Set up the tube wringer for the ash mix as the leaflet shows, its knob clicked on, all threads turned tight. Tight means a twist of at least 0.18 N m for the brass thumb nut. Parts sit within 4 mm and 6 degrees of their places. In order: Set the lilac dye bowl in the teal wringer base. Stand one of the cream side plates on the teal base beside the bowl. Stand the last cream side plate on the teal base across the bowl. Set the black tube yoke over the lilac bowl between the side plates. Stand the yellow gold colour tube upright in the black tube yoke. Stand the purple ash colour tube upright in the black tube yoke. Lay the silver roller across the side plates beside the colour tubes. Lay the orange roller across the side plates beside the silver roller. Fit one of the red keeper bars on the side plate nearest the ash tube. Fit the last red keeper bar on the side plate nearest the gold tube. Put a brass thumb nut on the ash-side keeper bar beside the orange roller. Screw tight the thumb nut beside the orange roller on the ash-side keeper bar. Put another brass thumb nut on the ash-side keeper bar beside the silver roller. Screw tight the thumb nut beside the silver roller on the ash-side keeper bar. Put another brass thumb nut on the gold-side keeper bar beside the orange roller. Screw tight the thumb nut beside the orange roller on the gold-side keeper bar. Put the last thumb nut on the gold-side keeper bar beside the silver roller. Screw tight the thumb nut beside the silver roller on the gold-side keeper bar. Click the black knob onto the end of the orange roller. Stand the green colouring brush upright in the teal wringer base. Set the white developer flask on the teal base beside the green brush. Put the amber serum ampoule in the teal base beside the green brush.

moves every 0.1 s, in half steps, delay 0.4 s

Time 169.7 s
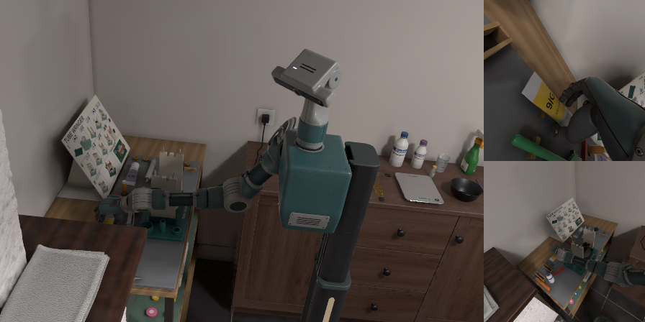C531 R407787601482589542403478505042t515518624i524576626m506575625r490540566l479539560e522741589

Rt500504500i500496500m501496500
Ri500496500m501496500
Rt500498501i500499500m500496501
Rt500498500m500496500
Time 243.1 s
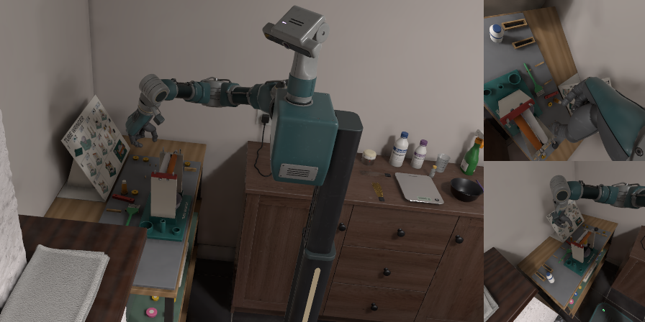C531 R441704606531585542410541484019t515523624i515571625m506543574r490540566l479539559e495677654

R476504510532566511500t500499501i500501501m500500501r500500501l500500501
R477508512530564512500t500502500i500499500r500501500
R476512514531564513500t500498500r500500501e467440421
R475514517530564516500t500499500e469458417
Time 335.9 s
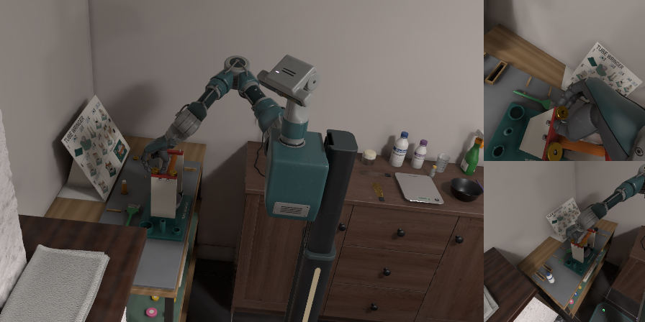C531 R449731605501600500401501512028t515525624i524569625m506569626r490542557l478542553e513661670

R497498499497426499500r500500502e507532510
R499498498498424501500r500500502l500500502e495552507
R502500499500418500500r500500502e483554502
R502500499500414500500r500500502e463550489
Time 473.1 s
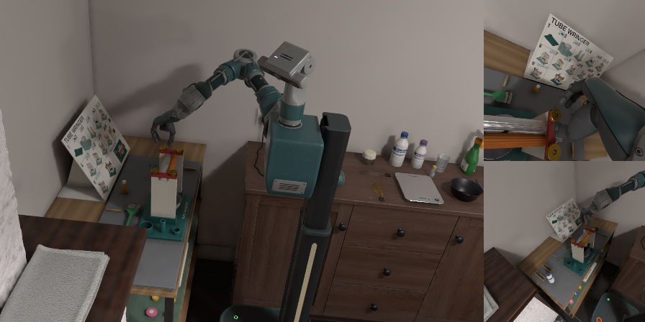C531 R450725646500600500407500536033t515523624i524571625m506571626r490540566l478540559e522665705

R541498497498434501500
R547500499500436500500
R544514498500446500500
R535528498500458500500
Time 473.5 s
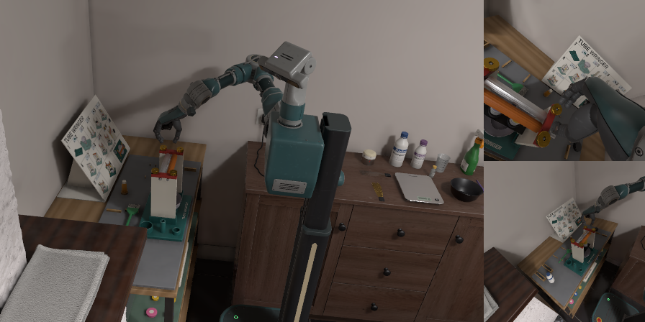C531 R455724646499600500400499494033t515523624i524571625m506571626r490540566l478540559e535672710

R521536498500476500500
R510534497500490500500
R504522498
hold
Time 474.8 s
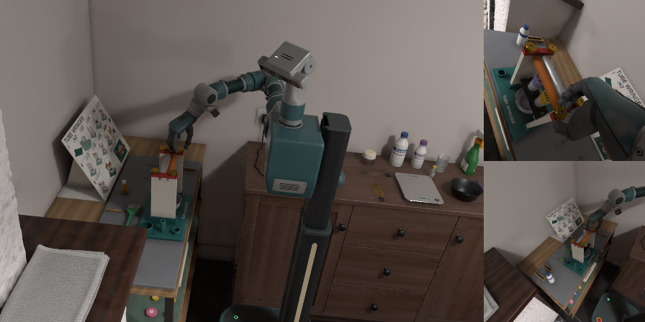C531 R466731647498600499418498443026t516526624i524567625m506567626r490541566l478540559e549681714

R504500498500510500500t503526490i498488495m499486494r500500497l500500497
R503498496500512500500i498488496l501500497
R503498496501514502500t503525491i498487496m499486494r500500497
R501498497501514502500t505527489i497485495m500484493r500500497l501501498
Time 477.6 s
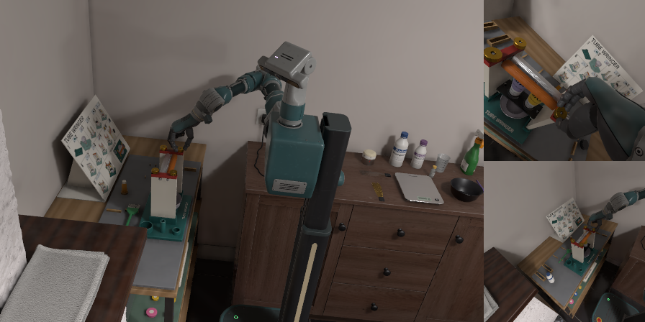C531 R466731646498600499401498488016t513531624i524562625m506562625r490543556l478542551e545679713

R503498496500506500500
R501498497500506500500
R501498497500506500500
R502498499500506500500
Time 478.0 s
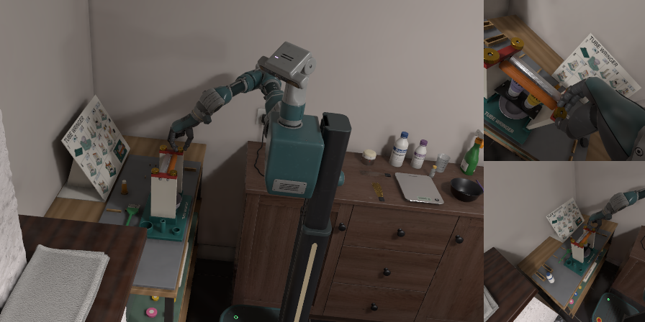C531 R466731646498600499400498491016t514531624i524563625m506562625r490543556l478542551e544678713

R503500496500498500500
hold
hold
hold
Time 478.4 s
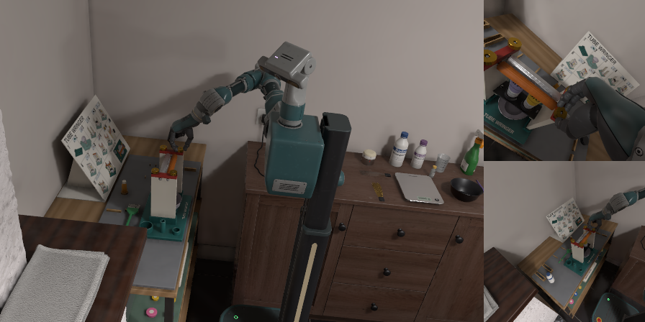C531 R466731646498600499400498495016t514531624i524563625m506562625r490543556l478542551e544678713

hold
R502498499500508500500
R502498499500514500500
R501498497501512502500
hold
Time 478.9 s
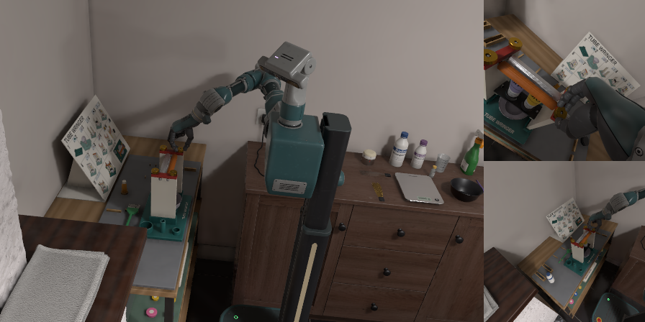C531 R466731646498600499400498493016t515531624i524563625m506562625r490543556l478542551e544678713

hold
Rt508527489i498486495m500487494
Rt503509498i499495499m500495499
Rt500499500i500501500m500501500
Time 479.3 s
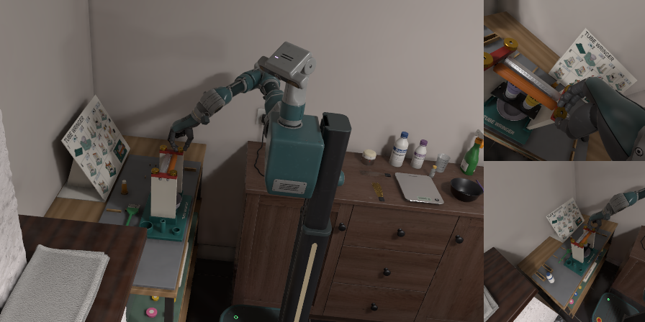C531 R466731646498600499400498500016t514531624i524563625m506562625r490543556l478542551e543677713

Rt500499500i499502500
Rt500499500i500502500m500502500
Rt501499500i500502500m500502500
Rt501495500i500505500m500505500r500499501l500499501
Rt501493500i500507500m500506500r500499502
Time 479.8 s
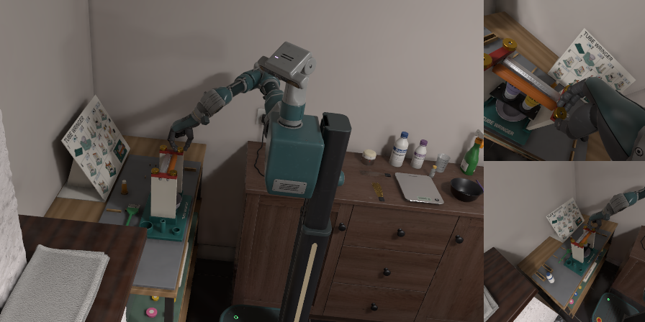C531 R466731646498600499400498500020t514529624i524564625m506564626r490543556l478542551e542677713

Rt501495500i500505500r500498506l501498505
Rt500499500i500501500r500499504l501499504
R503498496l501499506
R503490496r500498503
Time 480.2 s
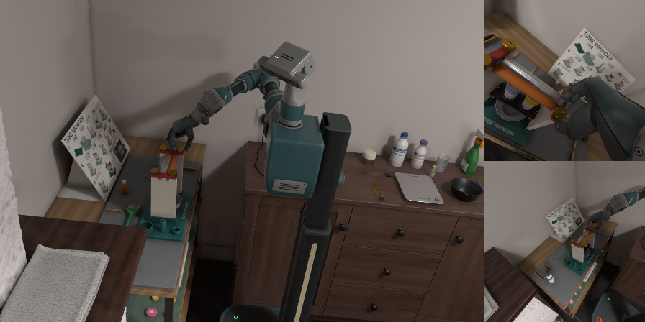C531 R466731646498600499400498500027t514525624i524568625m506567626r490542556l478541551e542677713

R503482496r500498503l500499503
R502474499r500499503
R502472499499500498500l500500501
R501480497r500501501
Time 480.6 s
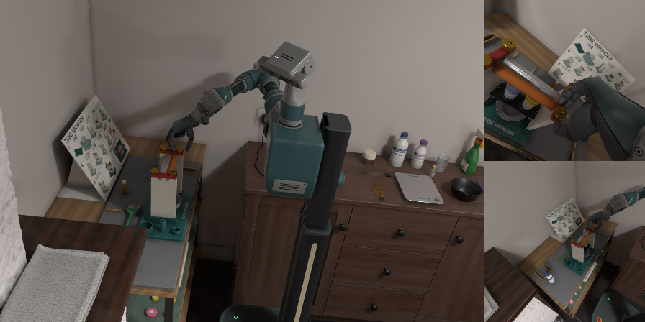C531 R466731646498600499400498500033t515523624i524571625m506571626r490541561l479540557e542677713

Rr500501501
Rr500501501
Rr500500501
hold
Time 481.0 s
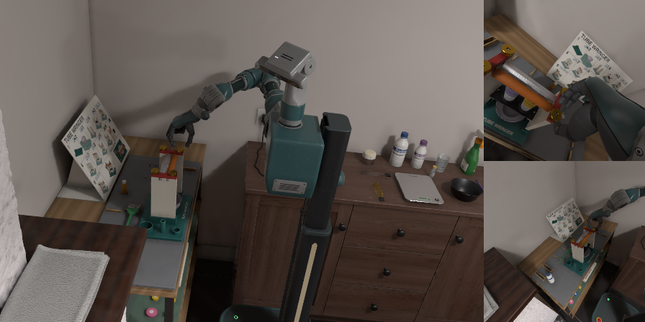C531 R466726646498600498400498500033t515523624i524571625m506571626r490539564l478539559e543677713

hold
R496492518503514501500t500495500i500505500m500505499
R487484540504528503500t500491500i500510500m500510499
R480480562504544504500
R477482574506554504500m500505500
R478494581505562502500
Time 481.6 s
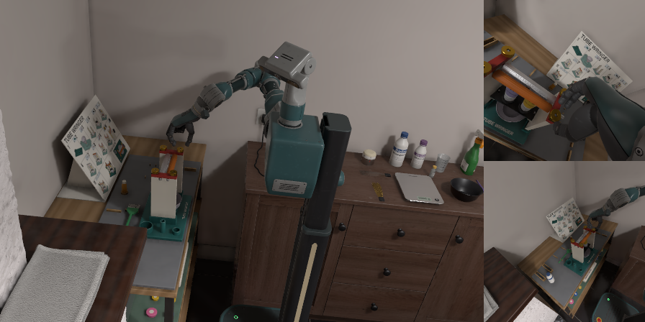C531 R466726646498600498400498500033t515523624i524571625m506571626r490540566l478539559e542676713

R480510580503566501500
R483532578502568499500e480494496
R486550574501568497500e472490494
R483568569500568496500e456492489
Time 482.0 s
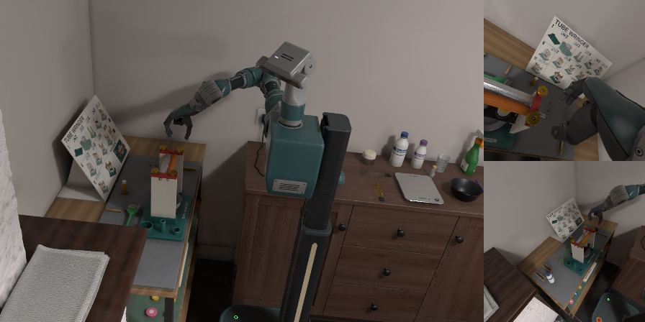C531 R463723656497600501403496524050t515515624i524580625m506580625r490540566l478539559e543676713

R478580567501566493500e443494484
R473588567500564491500
R473592567499560494500
R479592569502558499500
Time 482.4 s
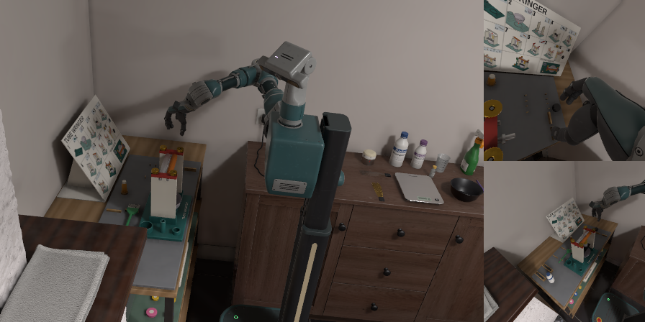C531 R458728675499600503429497570051t515514624i524580625m506581625r490540566l478539559e538675712

R482588572502556504500e453536483
R487582572501552506500
R490578568502548508500
R491564558504540507500
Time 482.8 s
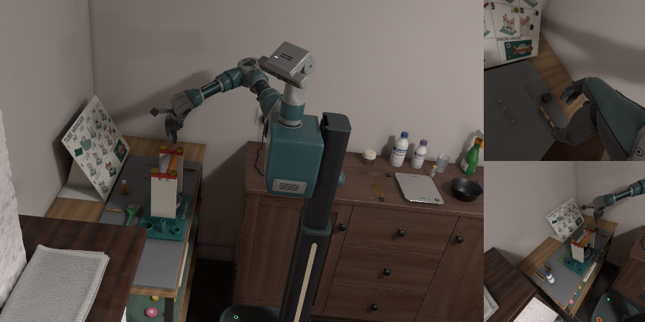C531 R453747690506600500468502595051t515514624i524580625m506581625r490540566l478539559e526675708

R494554546504534507500
R496540536501526506500
R497530526500518504500
R500514513501510502500
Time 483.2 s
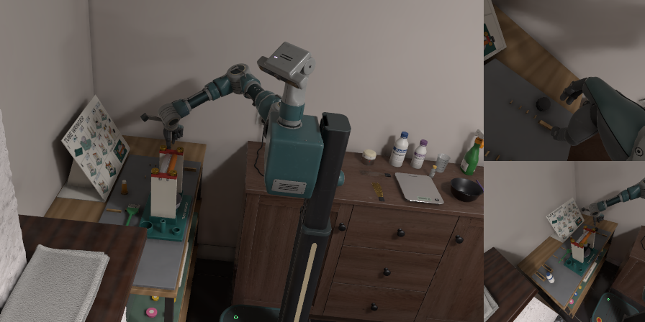C531 R449763704504600498502501600051t515514624i524580625m506581625r490540566l478539559e518682705

hold
hold
hold
R499514498
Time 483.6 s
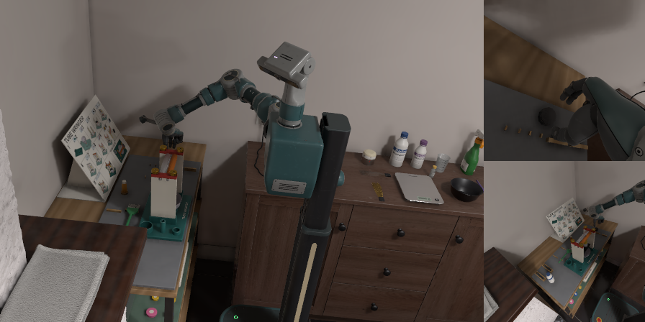C531 R447775714499600499526501597051t515514624i524580625m506581625r490540566l478539559e513687703

R498532496501498502500
R498544496e480516488
R498542496500498500500
R499536498
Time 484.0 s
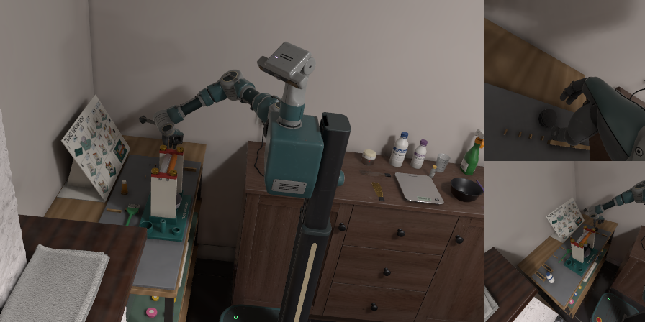C531 R447775714499600500528501596051t515514624i524580625m506581625r490540566l478539559e513687702

R504530498
R504516498
R504504498
Rt500499500
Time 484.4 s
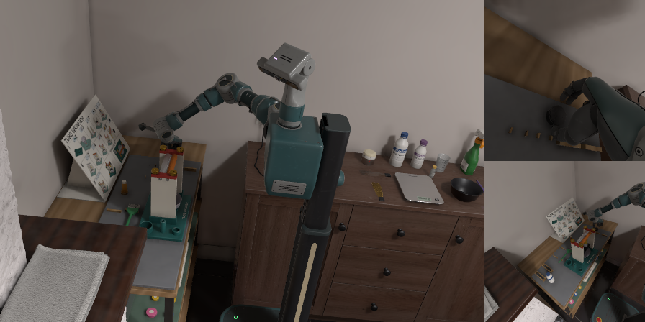C531 R446784714499600500527501596051t515514624i524580625m506581625r490540566l478539559e510690700

Rt500498500
Rt500503500i500497500m500498500
Rt500505500i500495500m500495500
Ri500495500
Rt500504500i500495500m500495500
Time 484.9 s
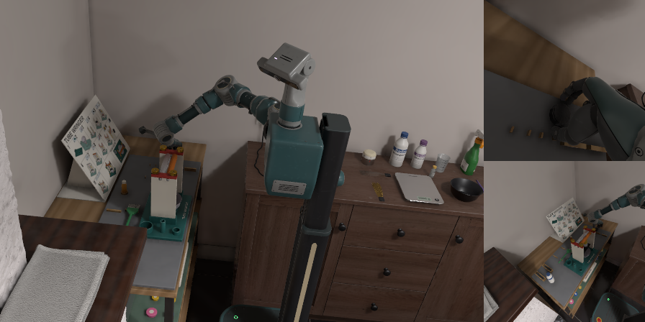C531 R447788714499600500527501596051t515515624i524580625m506581625r490540566l478539559e508692699

Rt500504500i500495500m500495500
Rt500504500i500495500
Rt500504500i500495500m500496500
Rt500499500i500501500m500495500
Rt500504500i500498500m500499500
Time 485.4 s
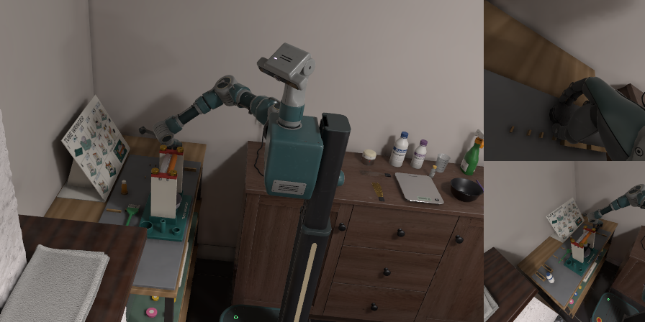C531 R447788714499600500527501596041t515519624i524575625m506575625r490540566l478539559e508692699

Rt501513497i499494498m500496498r500501498l501500498
Rt501519496i499491498m500494498r500500497
Rt501517496r500500497l501500497
R501496497i499491498m500492498r500500497
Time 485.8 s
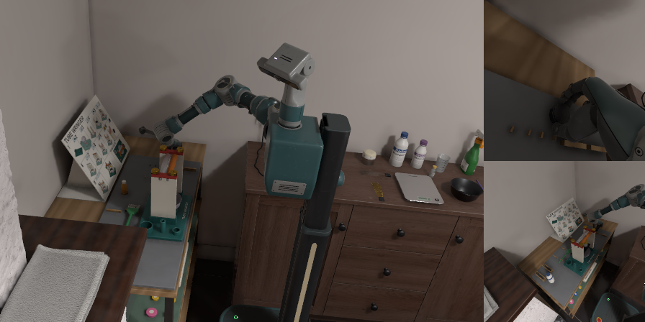C531 R447788714499600500527501596035t515520625i524571626m506571625r490540566l478539559e508692699

R501484497r500500497l500500498
R503472496r500500497l500500498
R504464498
R502464499t502516496r500500497l500501498
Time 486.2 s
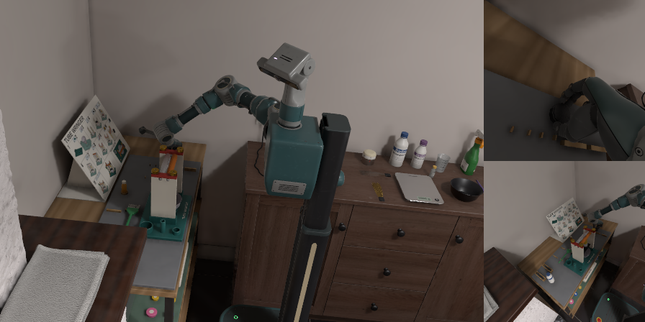C531 R447788714499600500527501596033t515523624i524571625m506571625r490540563l479539557e508692699

R502476499
Rr499501498l500501498
hold
hold
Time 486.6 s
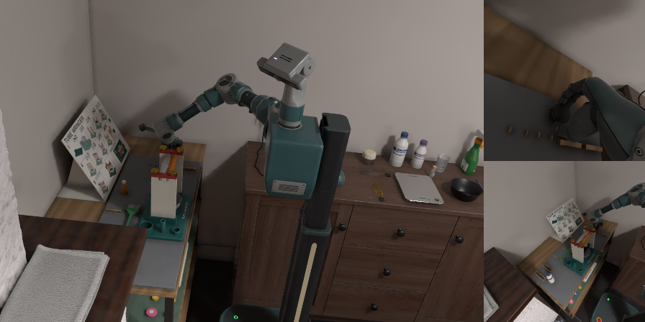C531 R447783714499600500527501596033t515523624i524571625m506571625r491540560l479539555e510690701

R508484485486498503500r500501499l500501499
R512468471469496505500
R520450459453494508500t501517496i499490498r500502499l500501499e562474534
R521442449440494510500
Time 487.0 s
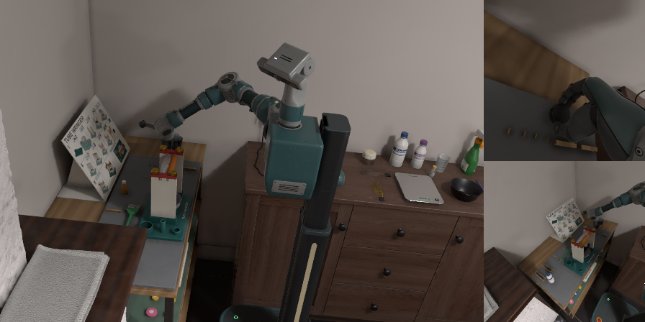C531 R447781714499600500527501596033t515523624i524571625m506570625r490541557l478541552e511689701

R525438438432492512500
R527436433428492512500t501520495m500491497
R525432429426490513500t502522494i498488497m500490496
R526432427426490513500t502523493
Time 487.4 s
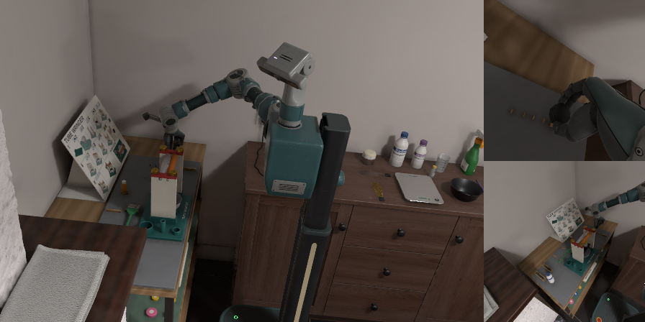C531 R449773707495597475523526594033t515523624i524570625m506570625r490542556l478542551e519686706

R527436426425490511500
R529438425427490510500t502523494
R527446430428490509500
R525454434432490507500
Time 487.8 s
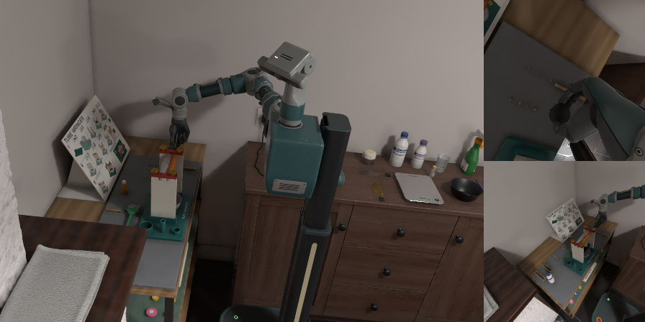C531 R454759692490571431513570570032t515523624i524570625m506570625r490543556l478542551e535684711

R519466441440494506500
R516476443452496506500
R509486446469500505500
R505494453483504502500t502519495i499490498m499491498
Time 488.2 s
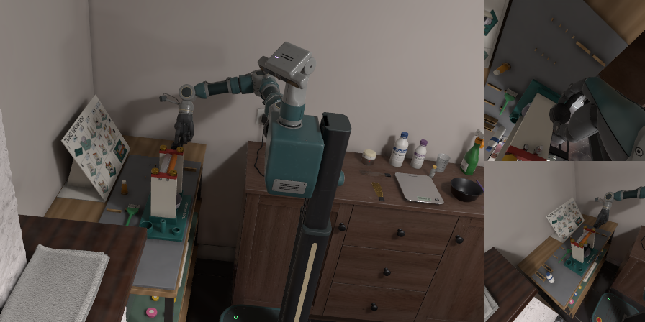C531 R459745677492528404502596528032t515523624i524570625m506570625r490543556l478542551e543685713

R503500471t502516496i499491498m499493498
R504500489
R502500499500500500500m500493498
hold
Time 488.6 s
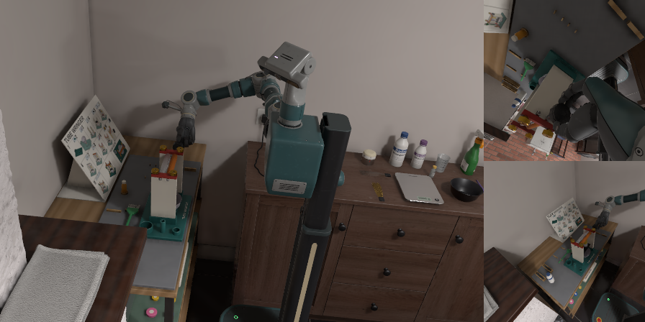C531 R462740665494498400498600498032t515523624i524570625m506570625r490543556l478542551e545687713

R503498496t501519495i499489498m500491497
R503498492500502500500t502526493i498486497m500488496
R501500488t502527492
R500500487500502500500i498485496m500487496
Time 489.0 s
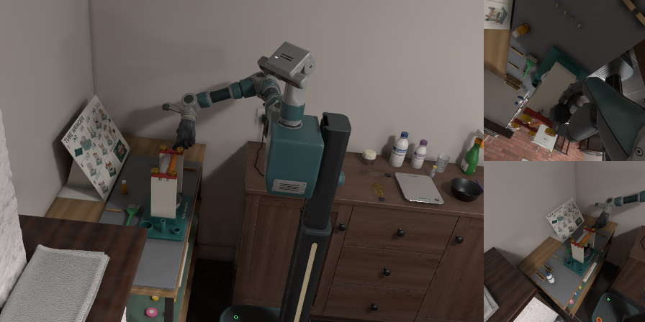C531 R462740663492496400498600496032t515523624i524571625m506570625r490543556l478542551e545687713

R501500484
R502498486
R502498486
R502498486
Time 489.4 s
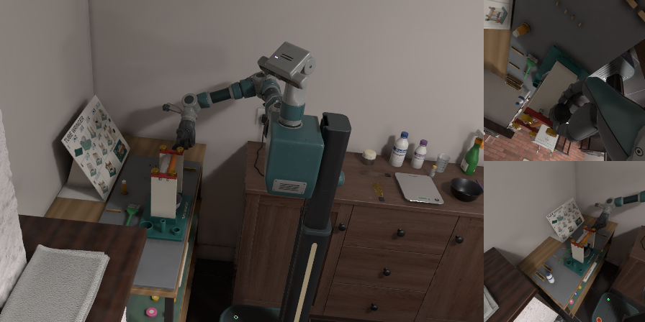C531 R462740662491496400498600496031t515524624i524570626m506570625r490543556l478542551e545687713

R502500486
R502498486e496494502
R502498486e496494500
R502498486
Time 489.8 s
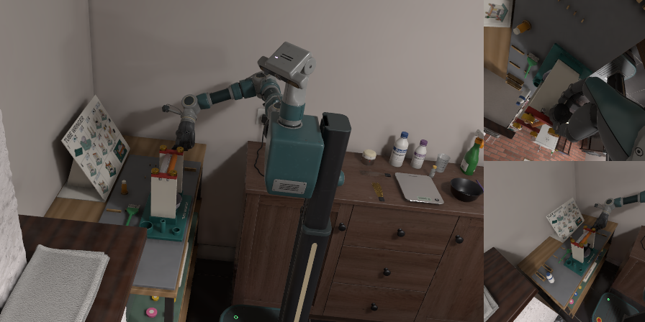C531 R461740659491496400498600496031t515523624i524570625m506570625r490543556l478542551e545687713

R502500486
R502500486
R502498486
R504498485
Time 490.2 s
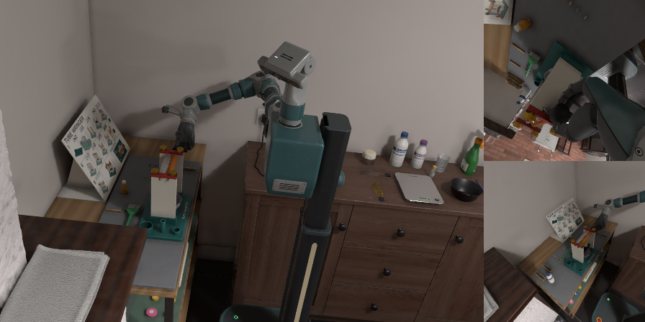C531 R461740657491496400498600496031t515523624i524570625m506570625r490543556l478542551e544687713

R503498483t503531489i498484495m499486494
R503498483t504537486i497481494m499483493
Rt505538485i497480494
hold
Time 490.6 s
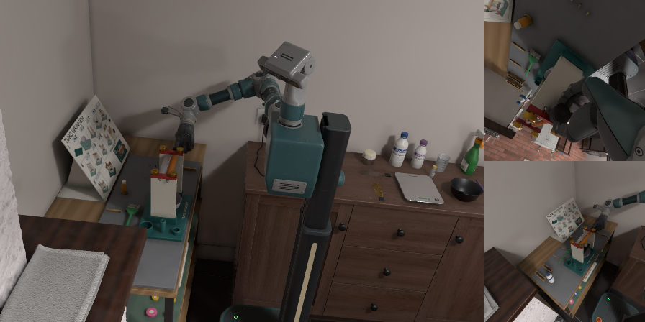C531 R461740655491496400498600496031t515523624i524570625m506570625r490543556l478542551e544687713

R503498496
hold
hold
hold
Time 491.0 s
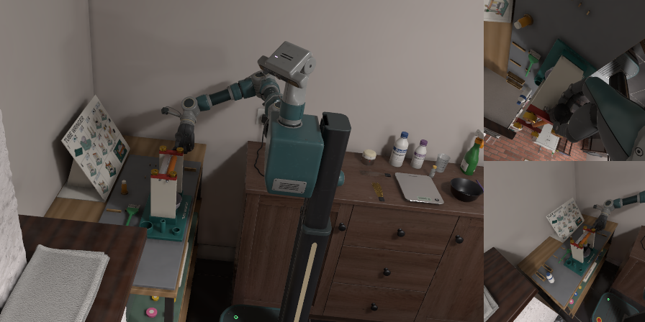C531 R461740654491496401498600496031t515523624i524569625m505569624r490543556l478542551e544687713

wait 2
R503500496
R503500501
R504498507
R504498512
R502500513
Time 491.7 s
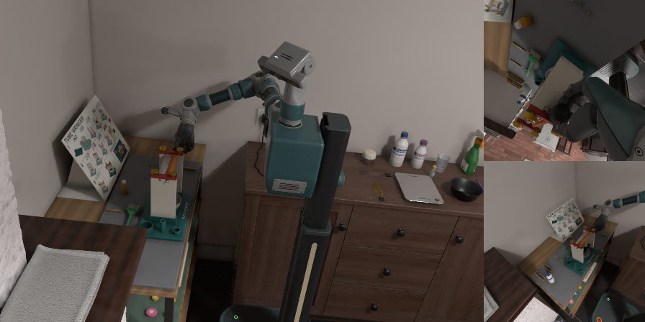C531 R461740655491496401498600496031t515524624i524570625m505569624r490543556l478542551e544687713

R502500508
R502498504
Rt503537485
R501498497
